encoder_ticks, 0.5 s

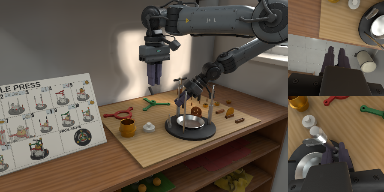R joints 5 11 -56 69 -11 -18 8, 347 81 102, 34 59 -73, 87 -50 0, 16. L joints -37 -4 8 132 20 -95 -28, 210 311 281, 0 1 -100, 0 -100 -1, 13. Torso joints 757. Base. Camera -401 715 505, 80 -48 -36, -51 -86 -1
2109,2174,1406,2834,1927,1838,2139,16,1625,2007,2140,3548,2271,969,1725,13,757,0,0,2048

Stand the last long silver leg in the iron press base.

2094,2200,1410,2877,1925,1819,2144,36,1624,2007,2139,3548,2271,970,1727,13,757,0,0,2048
